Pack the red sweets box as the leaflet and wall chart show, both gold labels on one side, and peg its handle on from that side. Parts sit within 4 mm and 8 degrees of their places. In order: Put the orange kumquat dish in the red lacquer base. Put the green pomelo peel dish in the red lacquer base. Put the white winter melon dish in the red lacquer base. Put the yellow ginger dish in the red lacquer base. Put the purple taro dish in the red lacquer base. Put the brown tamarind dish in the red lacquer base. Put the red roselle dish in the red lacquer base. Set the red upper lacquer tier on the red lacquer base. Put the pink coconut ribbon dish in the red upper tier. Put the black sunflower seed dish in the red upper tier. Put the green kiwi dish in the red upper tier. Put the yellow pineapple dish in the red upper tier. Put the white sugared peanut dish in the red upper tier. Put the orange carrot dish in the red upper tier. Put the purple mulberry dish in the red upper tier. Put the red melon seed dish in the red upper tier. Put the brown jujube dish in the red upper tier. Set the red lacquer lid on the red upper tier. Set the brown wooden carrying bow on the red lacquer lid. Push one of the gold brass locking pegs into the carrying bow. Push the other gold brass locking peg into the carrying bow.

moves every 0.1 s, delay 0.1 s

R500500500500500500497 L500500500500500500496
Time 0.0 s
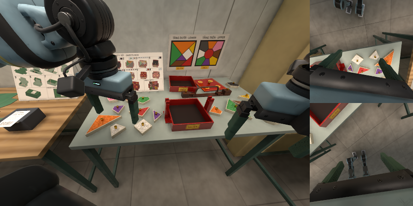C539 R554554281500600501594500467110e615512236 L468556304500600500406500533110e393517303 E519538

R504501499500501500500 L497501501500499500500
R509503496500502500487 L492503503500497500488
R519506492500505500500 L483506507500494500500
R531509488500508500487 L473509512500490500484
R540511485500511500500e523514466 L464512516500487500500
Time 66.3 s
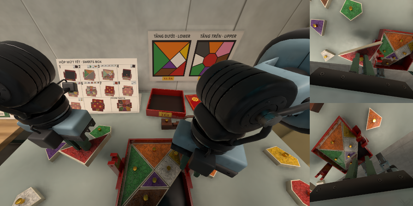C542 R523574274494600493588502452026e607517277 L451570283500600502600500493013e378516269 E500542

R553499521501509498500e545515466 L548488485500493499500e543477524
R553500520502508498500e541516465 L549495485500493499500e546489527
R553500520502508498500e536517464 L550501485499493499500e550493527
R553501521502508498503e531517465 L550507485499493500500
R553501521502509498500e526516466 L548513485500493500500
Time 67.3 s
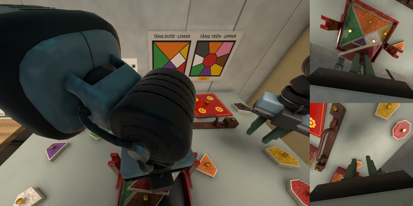C542 R580574295497600499568501427029e637534243 L501579268500600501598500519013e432508289 E500541

R532506513501506498500 L525538493500495500500
R519506508501504499500 L518535495500496499500
R508504504 L510526498
L503517499
L500509500
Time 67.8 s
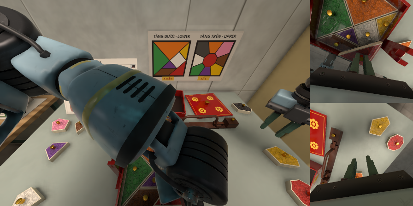C542 R593576300499600500562501422029e639536239 L511597265500600502596499526013e445516291 E500541

L499503501500500500500
hold
hold
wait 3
L501500499
L502500497
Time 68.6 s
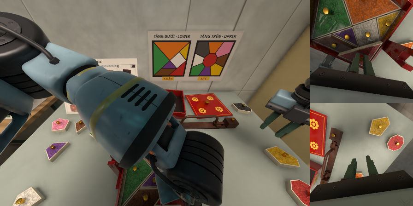C542 R593576300500600500562501422029e639536240 L511598266500600502596499526013e445516291 E500541

L503501497
L503502497
L502503498
L501504499
L500505500
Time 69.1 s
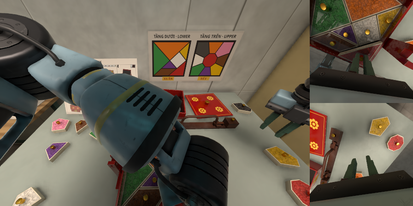C542 R593576300500600500562501422029e639536240 L512600264500600502596499526013e447517291 E500541

L500506501
L500506500
L500505500
L500505500
L500505500
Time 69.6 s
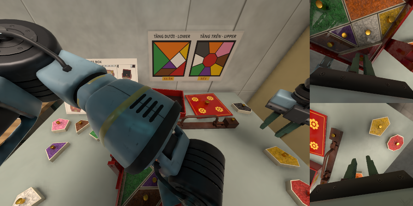C542 R593576300500600500562501422029e639536240 L513603264500600502596499526013e448518292 E500541

L500505500
L500505500
L500505500
L500504500
L500503500
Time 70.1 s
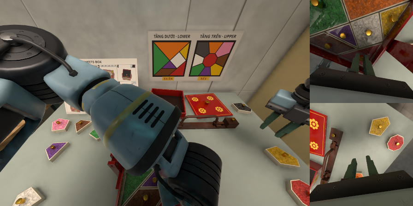C542 R593576300500600500562501422029e639536240 L512605264500600502596499526013e448520292 E500541

hold
hold
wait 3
L500500500500499500510
hold
hold
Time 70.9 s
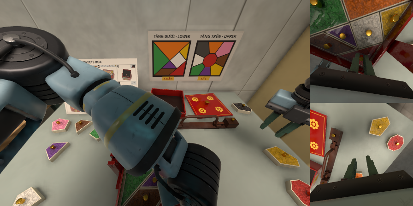C542 R593576300500600500562501422029e639536240 L512606264500600502596499527023e449520292 E500541

hold
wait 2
R496501505500498500500 L500493500
R490502510500496501500 L499485501500501500500
R481505519499493501500e490491523 L490474505500505500500
R473507527498489502500e483488535 L480465510500509500500
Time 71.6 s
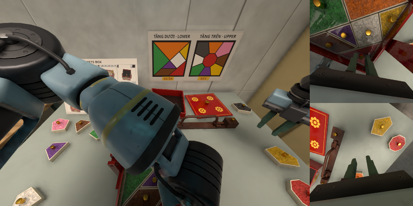C542 R590577303499600500566501424029e636534245 L512601265500600502597499526023e445517292 E500541

R467508534497487502500 L471461514499512500500
R465509536497486502500 L466462517499513500500
R464510537498485503500 L460467519500515500500
R463509537498486503500 L457473521500516500500e445496490
R463509537497486502500 L454480523500515500500e445501487
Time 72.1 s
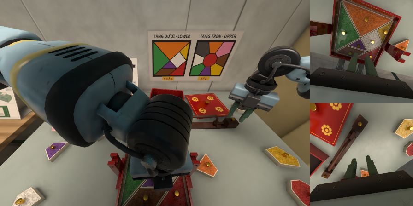C542 R572582321495600494582500443029e622531268 L494582273501600501600499502023e417511289 E500541

R464509537497485502500 L452487524500515501500e444507486
R464510537497485502500 L450494524500515501500e446513484
R465509536497486501500 L450498524500514501503e448515481
R465510536497486501500 L450500525500514500500e451518478
R465511536498486501500 L449501525500514500500e454518475
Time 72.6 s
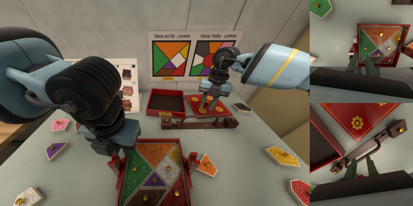C542 R552587341495599486595500467029e597534288 L468577286501600501597500475026e388518279 E500541

R468514534498487501500 L449501525500514501500
R474516529498489501500 L450500525500514501500
R483516519499492500500 L450500525500515500500
R492513509500496500500 L450500525501515500500
R499507503 L450500525501514501500e477511475
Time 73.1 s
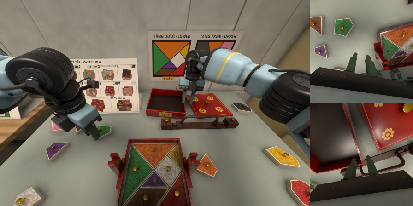C542 R539594355497598481599500487029e574540296 L440578298501600500587499450026e370528264 E500541

R501502501 L450500525500514501503e481508477
L450500525500515501500e485509481
L450501524500515500500e488507483
L450501525501514500500
L450502525501514501500
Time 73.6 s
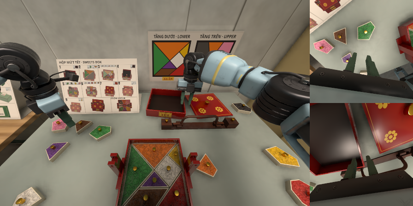C542 R539595355497598481599501487029e573540296 L413578311501600499571499429029e362532254 E500541

L451507525501515501500
L453513524500515500500
L454520523500515500500
L458526522501516501500
L464531519501515501500
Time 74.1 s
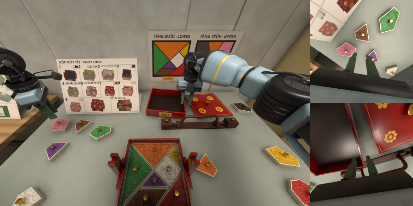C542 R539595355497598481599501487029e573540296 L389583322500600499552499414029e360536253 E500541

L470533516501513501500e501508504
L479527512501509500500e501505504
L488517508501506500500
L495508503
hold
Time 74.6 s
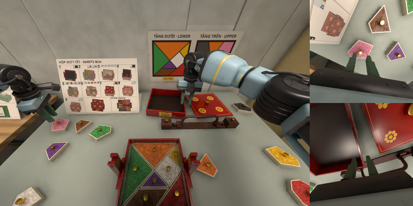C542 R539595355497598481599500487029e574540296 L374598329500600499532499405029e361540255 E500541

hold
hold
R500507500
R500515500
R500524500
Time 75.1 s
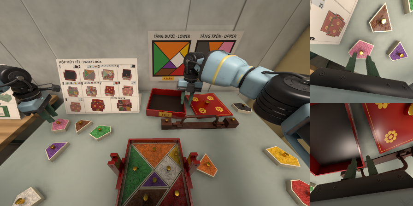C542 R539597355497598481599501487029e574541297 L374598329500600499532500405029e361540255 E500541

R500528500
R500525500
R500518500
R500510500
hold
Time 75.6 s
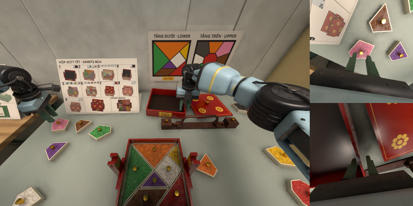C542 R539609355497598481599500487029e573547297 L374598329500600499532500405029e361540254 E500541

hold
R500500500500500499471
hold
hold
hold
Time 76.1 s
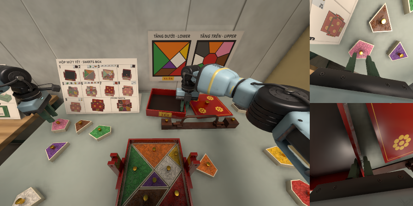C542 R539609355498598481599500487006e573547297 L374598329500600499532500405029e361540255 E500541

R500499500
hold
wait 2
R500495500
R500489500
R499478501
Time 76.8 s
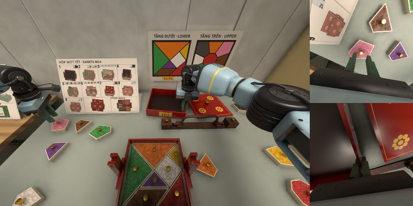C542 R539608355499598480599498487006e572546297 L374598329500600499532500405029e361540254 E500541

R499468501
R499457500501500502500
R500450499
R498448493e508470496
R497452484500499501500 L500500500
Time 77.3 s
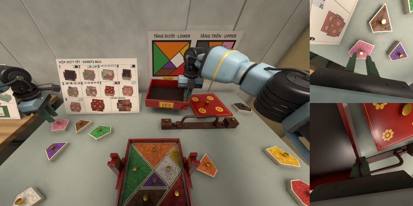C542 R538585354498598481599499487006e574535296 L374598329500600499532500405029e361540254 E500541

R494461470
R493472459501498502500
R492483452501498502500
R490491449500498502500
R490496448499497501500e527493487
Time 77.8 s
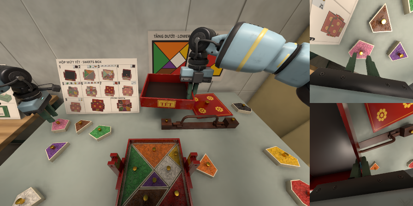C542 R534572333499598481600499490006e590526290 L374598329500600499532500405029e361540255 E500541

R490496448e522492488
R490496448500498502500e521494488
R490497448500498502500e517496490
R489497447500497502500e514496491
R489497448e510494492 L500500500
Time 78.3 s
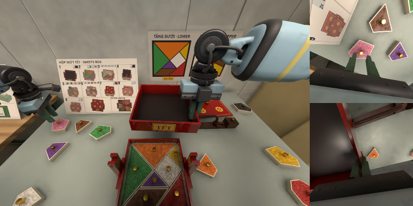C542 R529571305500598481600499495006e599523284 L374598329500600499532500405029e361540255 E500541

R489498448500498502500e507493493
R490499448500497502500
R490499448
R490500450499498501500
R491503458499498501500e495493500
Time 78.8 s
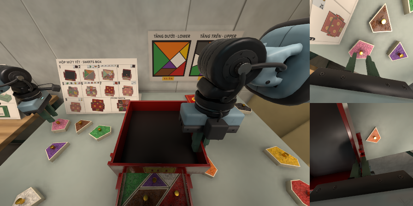C542 R525571280500598481600499498006e601520282 L374598329500600499532500405029e361540255 E500541

R492506467500498502500e496494500
R495508480
R497508491
R498505498
hold
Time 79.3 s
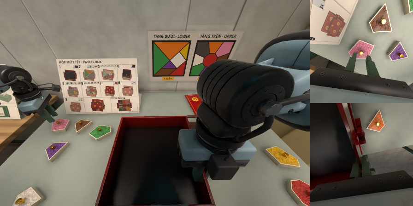C542 R522575267501598481600500501006e599518283 L374598329500600499532500405029e361540255 E500541

hold
hold
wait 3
R500506500501500502500
R500514500
R500522500
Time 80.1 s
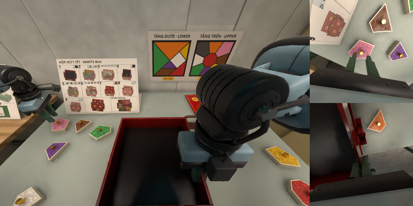C542 R522578267500598481600500501006e599520283 L374598329500600499532500405029e361540255 E500541

R499527500e497513505
R499529500501500501500e497514505
R500528500e498515504
R501523500e499514503
R500516501e499509502
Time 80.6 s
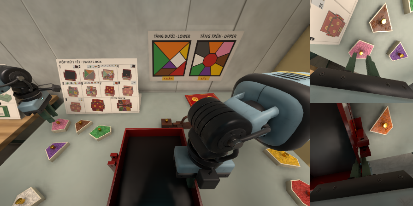C542 R522593268500598481600500501006e598528287 L374598330500600499532500405029e361540255 E500542

R499509500e499505501 Le499502501
hold
hold
hold
hold
